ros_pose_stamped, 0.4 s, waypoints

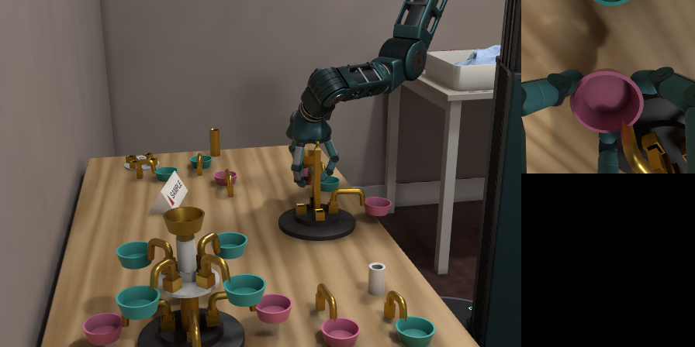R 391 282 66, 1 -9 -100, -62 78 -8, 47, tips 0 -33 151, 26 15 151, -27 16 151. Base. Camera 266 1739 598, 15 -93 -34, -99 -15 -2
pose: {position: {x: 0.3912, y: 0.2824, z: 0.0662}, orientation: {x: 0.330, y: -0.943, z: 0.046, w: 0.011}}
gripper: {position: 0.0465}
thumb: {thumb_x: 0.0000, thumb_y: -0.0325, thumb_z: 0.1514}
index: {index_x: 0.0264, index_y: 0.0152, index_z: 0.1512}
middle: {middle_x: -0.0275, middle_y: 0.0159, middle_z: 0.1514}
base: {forward: 0.0000, left: 0.0000, turn_left: 0.000}

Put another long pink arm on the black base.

pose: {position: {x: 0.3916, y: 0.2830, z: 0.0558}, orientation: {x: 0.334, y: -0.942, z: 0.042, w: 0.010}}
gripper: {position: 0.0318}
thumb: {thumb_x: 0.0000, thumb_y: -0.0188, thumb_z: 0.1466}
index: {index_x: 0.0133, index_y: 0.0052, index_z: 0.1452}
middle: {middle_x: -0.0135, middle_y: 0.0029, middle_z: 0.1453}
